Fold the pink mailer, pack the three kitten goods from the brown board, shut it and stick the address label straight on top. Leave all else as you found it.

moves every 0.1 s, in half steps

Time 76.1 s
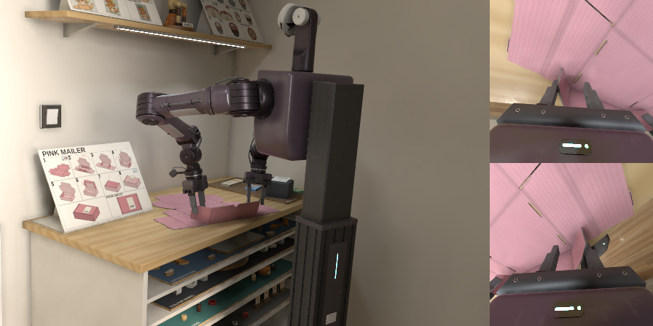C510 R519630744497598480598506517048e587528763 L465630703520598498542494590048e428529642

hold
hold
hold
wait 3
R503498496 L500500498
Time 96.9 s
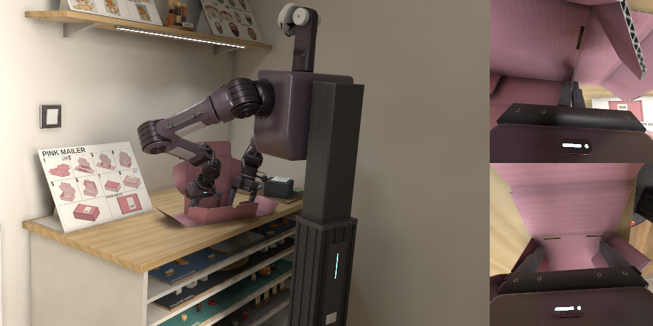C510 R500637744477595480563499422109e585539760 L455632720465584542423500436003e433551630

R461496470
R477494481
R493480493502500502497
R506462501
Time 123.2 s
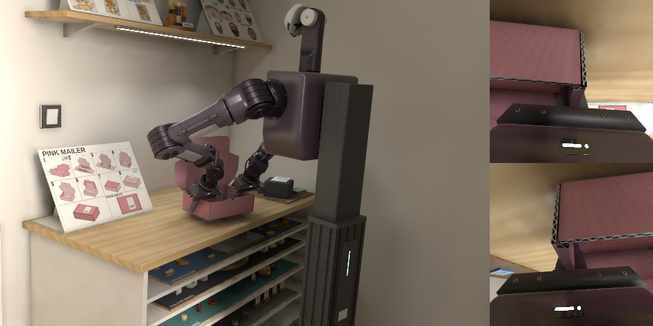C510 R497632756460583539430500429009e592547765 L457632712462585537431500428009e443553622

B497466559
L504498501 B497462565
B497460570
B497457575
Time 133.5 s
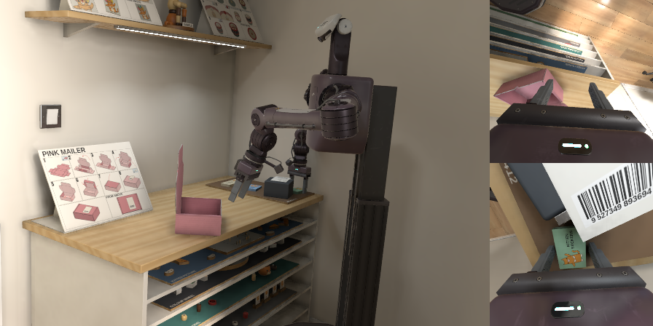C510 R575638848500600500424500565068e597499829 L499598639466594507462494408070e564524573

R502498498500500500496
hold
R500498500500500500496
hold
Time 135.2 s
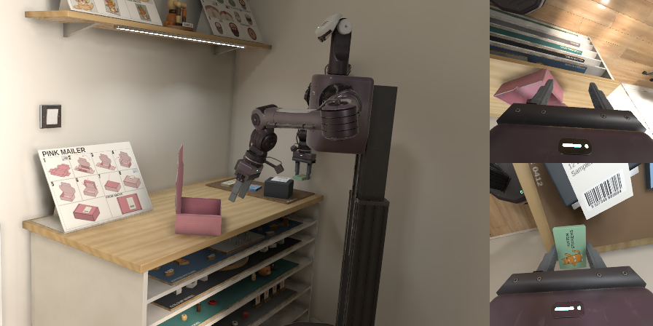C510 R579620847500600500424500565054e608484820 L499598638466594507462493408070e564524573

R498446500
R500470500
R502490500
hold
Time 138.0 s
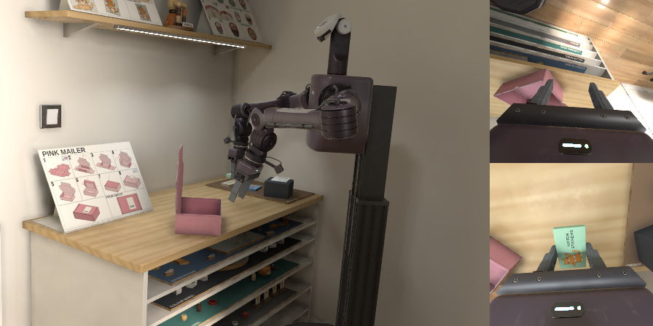C510 R497611778496600499566503575054e552528828 L499598638466594507462494408070e564524573

R438502383496554507500e384504440
R435502387496554507500e387488432
R432502392497548505500e392478421
R429504396495542503500e398466410
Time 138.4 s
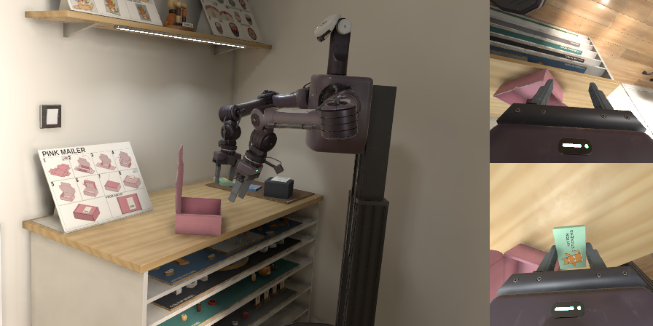C510 R483612753492600499589508544054e527527813 L499598638466594507463494408070e564524573

R429504396494540501500e412478402
R434502393494536501500e428496402 L502498500
R446500385493532503500
R459496381493526503500
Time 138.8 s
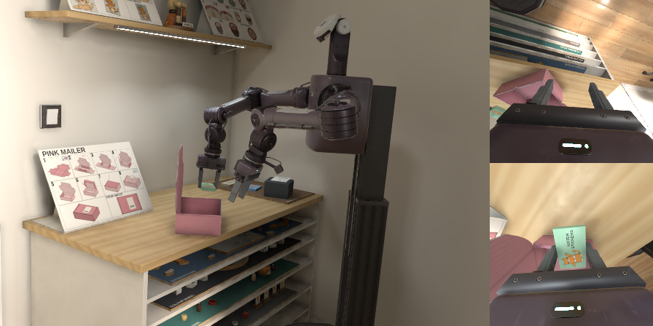C510 R468613729491600498598510518054e510525791 L499599638466594507462494408070e564524573

R474492376493516503500
R489492375496508501500
R499492373496506501500
R503500376496504501500
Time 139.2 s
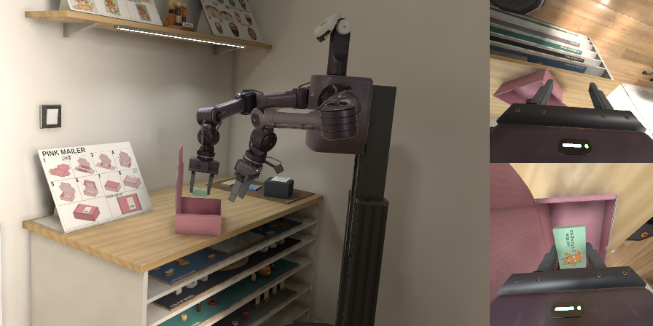C510 R464612704490599495599510509054e504527768 L499598638466594507463494408070e564524573

R508530391498504498500
R511556415502504492500
R510568459507502487500
R506568501509500486500
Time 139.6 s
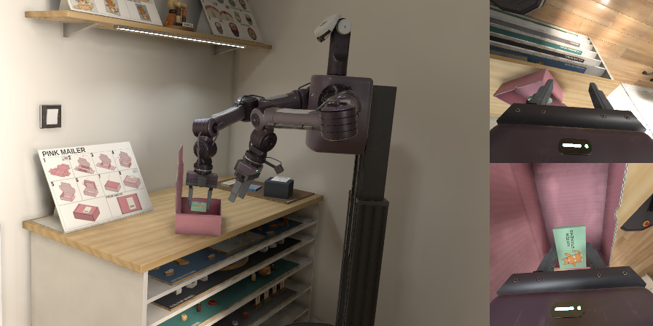C510 R466623682496600498600504506054e506532744 L499599638466594507462494408070e564524573

R503564515
R502556509
R503544505
R504534503500500500500
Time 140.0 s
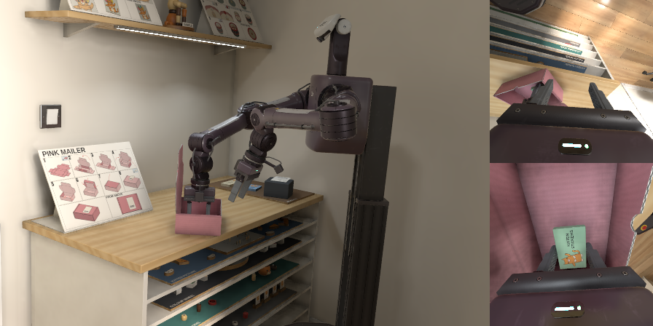C510 R466634683500600500600500506054e509539737 L499598638466594507462494408070e564524573

R502522502
R504512501500502500516
R504504503
hold
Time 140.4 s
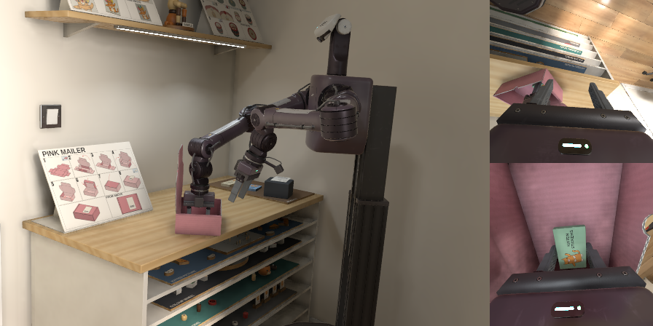C510 R466639683500600500600500505054e511540734 L499599638466594507462494408070e564524573

hold
hold
hold
hold
hold
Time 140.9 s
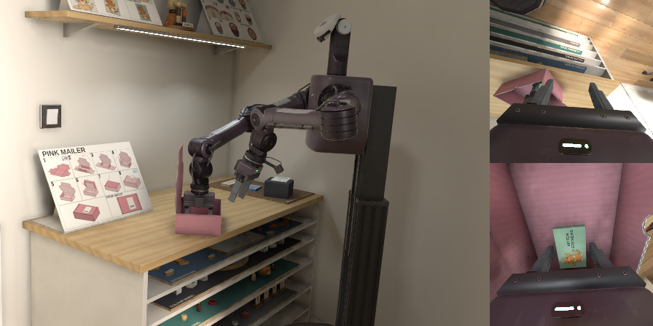C510 R466639683500600500600500505070e511540734 L499598638466594507462494408070e564524573

hold
hold
R505496507
hold
hold
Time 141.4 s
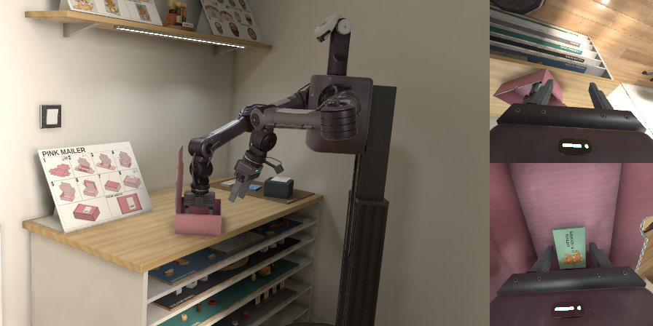C510 R466639684500600500600500505070e510540735 L499598638466594507462494408070e564524573

hold
R504466503
R504430503
R500398498
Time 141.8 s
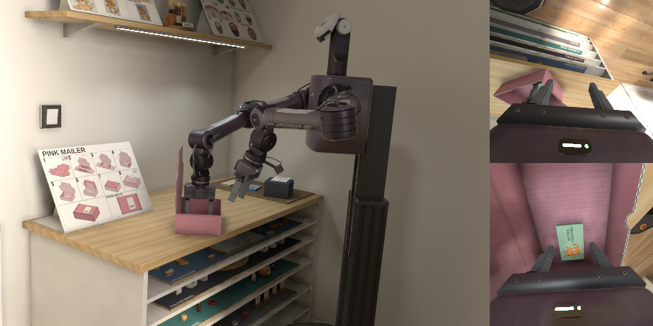C510 R466629684500600500600500505070e508537739 L499599638466594507462494408070e564524573

R501380496e481432512
R510380520500502500500e476414540
R521398555502506500503e477410571
R531436596502508500500e485418603
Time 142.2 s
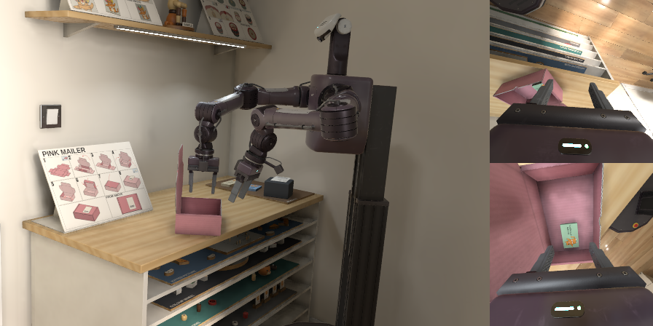C510 R468605690498600500600502502070e503520750 L499599638466594508462494408070e564524573

R540472623500510500500e500422618
R546498634500510498500e513436617
R547510632500510498500e522464611
R544516625500508498500
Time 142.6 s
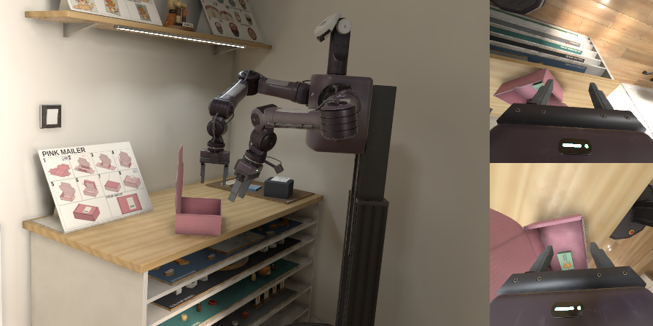C510 R477605719498600501600502495073e505506777 L499598638466594507462494408070e564524573

R542518625500506498500
R542518625500506500500
R543520627502508500500
R545518630502508500500e567502593
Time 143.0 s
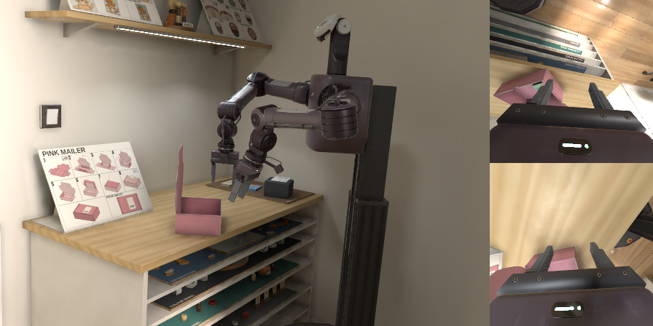C510 R485609743498600501600502490073e516508801 L499598638466594507462494408070e564524573

R543516629500506500503e579500592
R541512627500506500500e585506583
R543510627502508500500e595516576
R543508627502508500500e606522571
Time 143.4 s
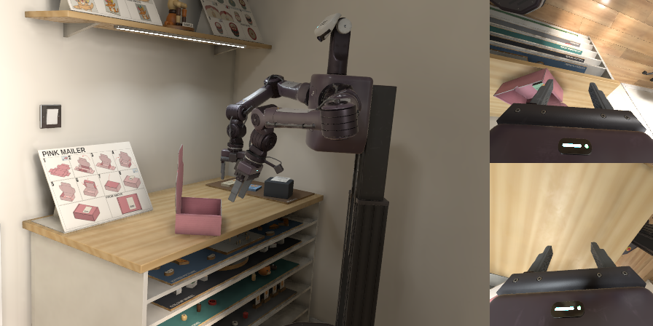C510 R495612774498600502599502484076e536509821 L499598638466594507462494408070e564524573

R544504625502508500500e612526560
R540500623502508500500e611530547
R542498625502508500500e610528533
R543498629502508500500
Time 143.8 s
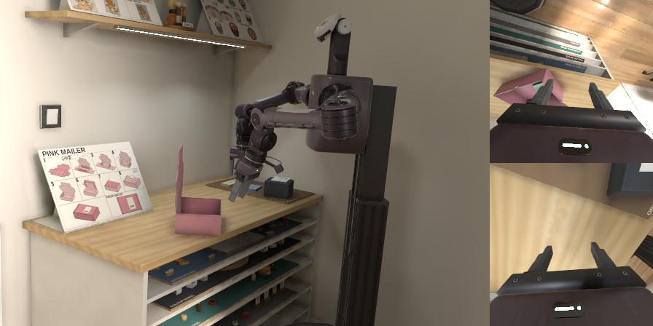C510 R504613802498600502598503479076e562515832 L499598638466594507462494408070e564524573

R543498629502508500503
R543500627502510500500
R542502625502510500500
R542510625502510500500
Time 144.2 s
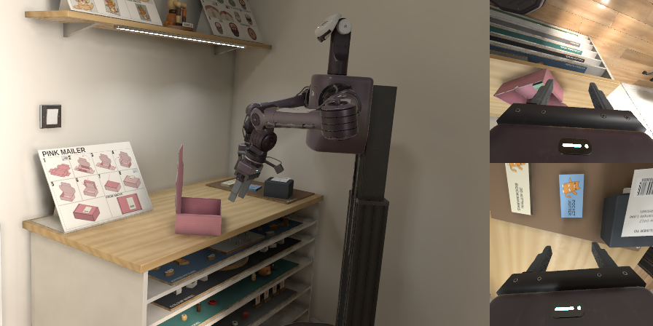C510 R513613830498600503596503472079e582520834 L499598638466594507462494408070e564524573

R539520618502510500500
R533526597502508500500
R522526570502506502500
R513516535
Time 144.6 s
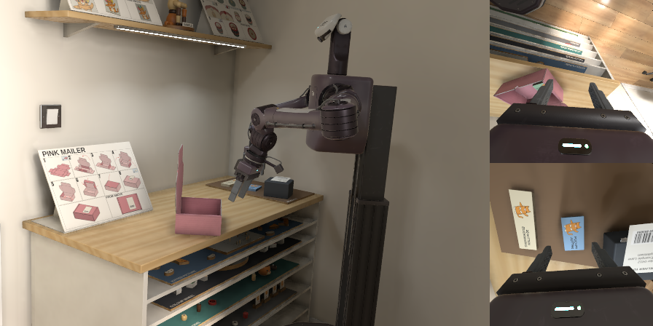C510 R519619850497600503594504466079e587520833 L499598639466594507462493408070e564524573

hold
hold
hold
R500498498
hold
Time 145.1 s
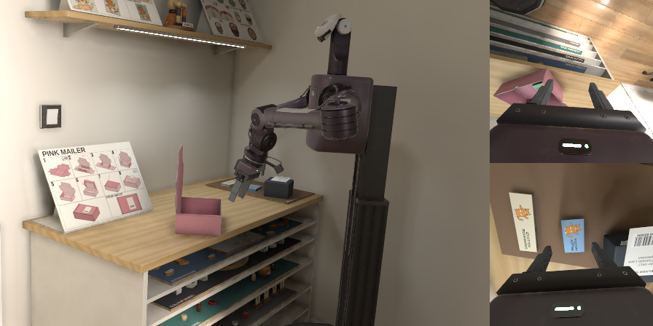C510 R519619850497600503594504467079e587520833 L499598638466594507462494408070e564524573

R500498498
R499498494
R499498494
hold
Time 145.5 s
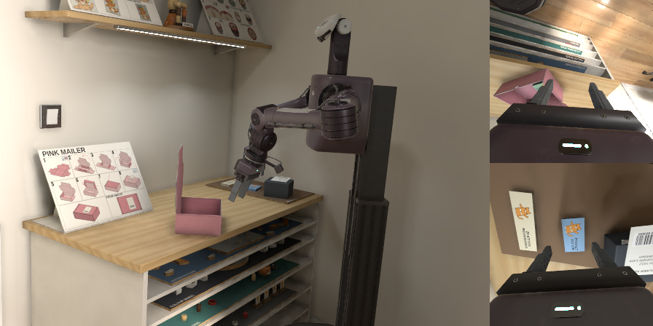C510 R519619849497600503594504467079e587520833 L499598638466594507462494408070e564524573

hold
R502518498498502498503
R504538499496502497500
R504544499496502497500
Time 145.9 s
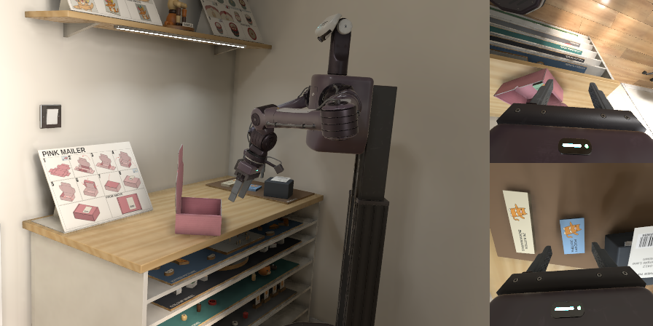C510 R519624849498600502594502466081e584519833 L499598638466594507462494408070e564524573

R506544499496502497500
R504544499
R504546499498500500500
R502538498
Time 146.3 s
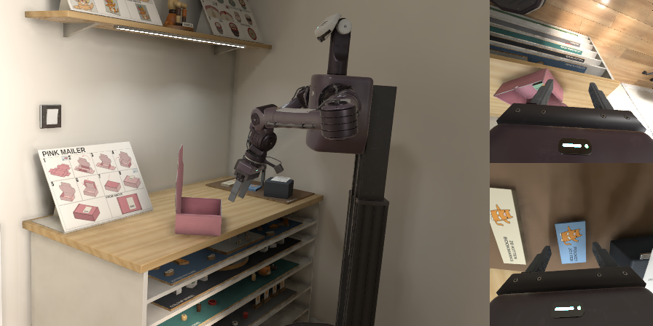C510 R519634850500600500594500465082e576519834 L499598638466594507462494408070e564524573

R502526498
R503512496
R503502496
R502498498
